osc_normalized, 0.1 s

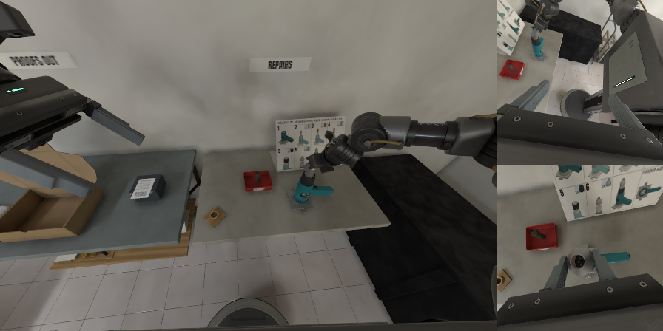R 616 -279 1010, 52 9 -85, 17 -99 0, 45. L 314 189 1344, -10 -74 -67, -99 1 13, 110. Base. Camera 132 -2 1503, 71 -2 -71, -2 -100 0

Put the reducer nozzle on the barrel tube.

[0.000, 0.000, 0.000, 0.000, 0.000, 0.000, -0.09, 0.000, 0.000, 0.000, 0.000, 0.000, 0.000, -1.00, 0.000, 0.000, 0.000]
